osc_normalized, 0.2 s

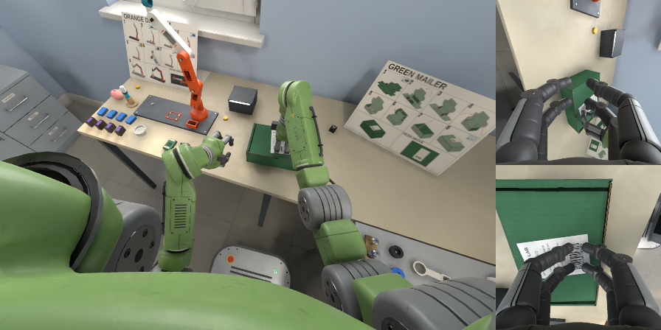R 550 -11 94, 0 -1 -100, -100 -4 0, 11, tips 18 -14 147, 18 13 146, -18 12 146, -18 -14 146. L 447 184 170, 70 -10 -70, 70 -10 71, 21, tips 18 19 147, 18 -18 147, -18 -18 147, -18 18 147. Base. Camera 96 16 721, 48 12 -87, 24 -97 0

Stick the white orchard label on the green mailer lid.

[0.000, -0.098, 0.140, 0.004, -0.025, -0.001, 0.34, 0.000, -0.062, -0.003, 0.000, 0.047, 0.000, 0.000, 0.055, -0.001, 0.000, -0.055, -0.003, 0.002, 0.001, -0.001, 0.000, 0.000, 0.000, 0.37, 0.000, 0.022, 0.000, 0.000, -0.026, -0.006, 0.000, -0.020, -0.006, 0.000, 0.021, -0.006, 0.000, 0.000, 0.000]
